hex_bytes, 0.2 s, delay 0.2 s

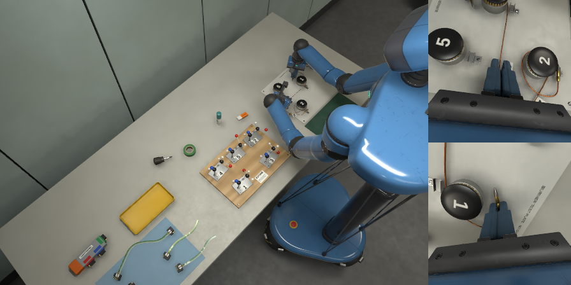R 400 1590 1284, 0 100 0, -96 0 27, 5. L 350 1583 1113, 51 68 52, 72 0 -70, 7. Base. Camera 1608, -2 88 48, 100 3 0

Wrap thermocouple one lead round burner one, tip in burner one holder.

8798367F07FC81750EFFF82E80582B800800800FFF800800800
